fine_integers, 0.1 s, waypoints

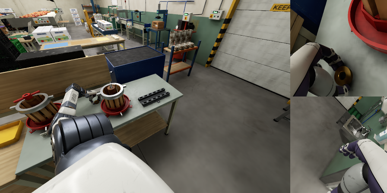R 491 -426 548, 0 0 -100, 100 0 0, 96, tips 15 -12 123, 21 106 124, 4 106 125, -13 107 122, -28 104 102. L 186 822 15, 0 0 -100, -94 -35 0, 37, tips 15 -19 125, 23 -71 126, 6 -70 126, -10 -40 66, -21 -39 60. Head 50 43. Camera 104 63 649, 48 56 -68, 76 -65 0
49068,-42614,54841,-22215,-22213,-1,9600,1494,-1204,12306,2111,10565,12424,395,10632,12532,-1255,10668,12163,-2814,10436,10223,18598,82223,1521,25844,-17859,46,3721,1519,-1856,12473,2346,-7148,12564,640,-7006,12589,-981,-3993,6607,-2145,-3908,5990,8650,7423

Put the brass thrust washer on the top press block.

49078,-42592,54843,-22177,-22251,1,9600,1492,-1200,12307,2112,10562,12425,393,10631,12533,-1256,10666,12164,-2815,10434,10224,18540,82235,1500,25842,-17846,43,2115,1519,-1856,12373,2342,-6866,12558,640,-6906,12589,-986,-3993,6619,-2125,-3910,5996,8633,7422
